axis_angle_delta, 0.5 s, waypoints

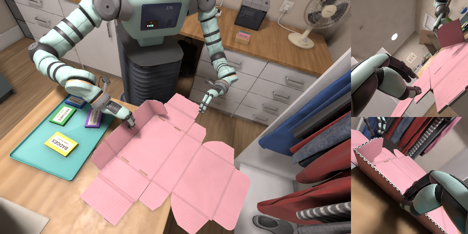R 553 -280 887, 14 25 -96, 78 57 26, 1, tips 13 30 103, 17 43 105, 4 44 104. L 582 11 887, 42 -60 -68, -32 61 -73, 19, tips 12 -23 105, 18 -55 106, 4 -55 106. Base. Camera 910 -349 1439, -48 35 -80, 41 90 14

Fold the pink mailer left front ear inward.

right position: -0.3 -0.3 -0.3; rotation: 0.56 -0.83 -0.02 6.0; gripper: 2.3; thumb: 0.0 -0.9 0.1; index: 0.2 1.3 0.0; middle: 0.0 0.9 0.1
left position: 4.4 1.7 -4.0; rotation: -0.97 -0.22 0.12 11.0; gripper: 3.3; thumb: 0.0 0.7 0.0; index: 0.0 -0.7 0.0; middle: 0.0 -0.7 0.0
base: 0.0 0.0 0.0
